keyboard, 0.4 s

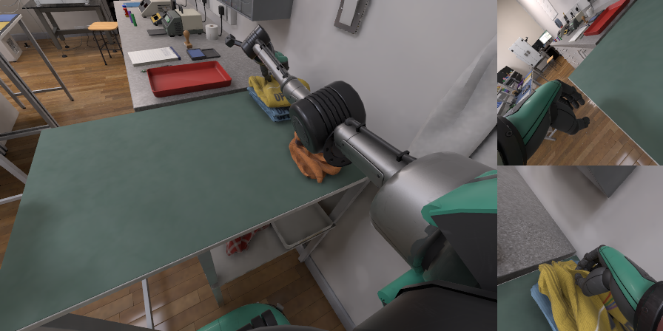R 96 334 731, 15 96 23, 51 -28 81, 1, tips 17 45 119, 21 61 124, 4 62 123, -12 61 122, -28 63 109. L -488 325 185, -1 98 17, 10 17 -98, 27, tips 15 -26 125, 21 -67 125, 4 -68 125, -13 -68 121, -28 -70 109. Base. Head -25 42. Camera 1303, 4 74 67, 100 -5 0

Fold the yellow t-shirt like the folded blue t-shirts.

R> a1 f1 s3 x1 thumb 0 2 0 index 0 -3 -1 middle 1 -3 0 ring 0 -3 0 little 0 -2 0
